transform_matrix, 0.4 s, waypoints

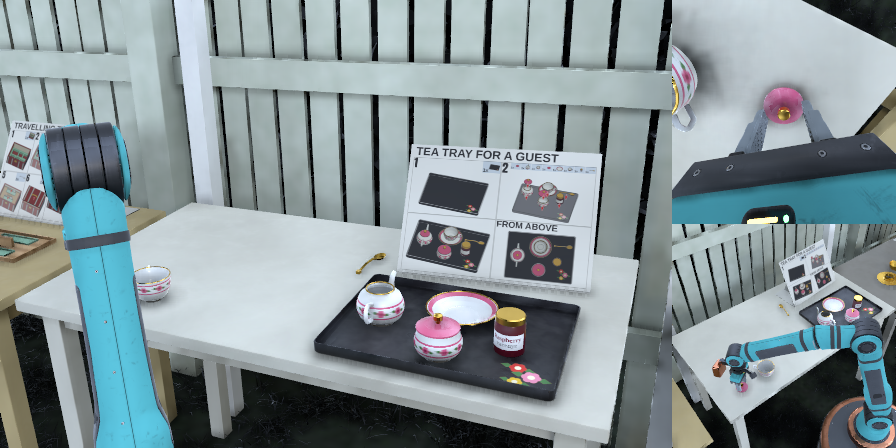R 266 674 34, -1 0 -100, -86 50 0, 49. Camera -222 -854 720, 57 74 -36, 78 -62 -4
matrix: -0.502 -0.865 -0.005 0.266 -0.865 0.502 0.000 0.674 0.003 0.004 -1.000 0.034; gripper: 0.049

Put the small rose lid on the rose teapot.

matrix: -0.502 -0.865 0.001 0.266 -0.865 0.502 0.004 0.674 -0.004 0.001 -1.000 0.034; gripper: 0.009
